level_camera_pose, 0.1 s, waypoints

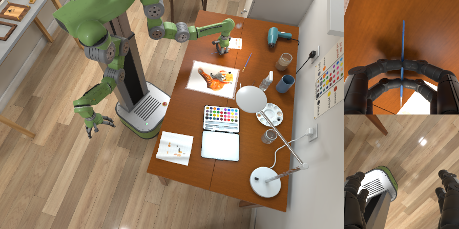R -454 1213 466, 6 99 -9, -89 1 -45, 126, tips 18 -74 147, 18 74 147, -18 74 147, -18 -74 147. L 327 1343 1127, 0 100 0, -30 0 96, 0, tips 19 7 130, 18 -7 130, -18 -7 131, -18 9 131. Base. Camera 1352, -3 91 41, 100 3 0
R386803366506599491411501455126t500500500i500500500m500500500r500500500 L582836532500600500470500596000t500500500i500500500m500500500r500500500 B500500500

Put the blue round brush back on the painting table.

L582838532500600500470500596000t500485488i499525474m499523482r499476482
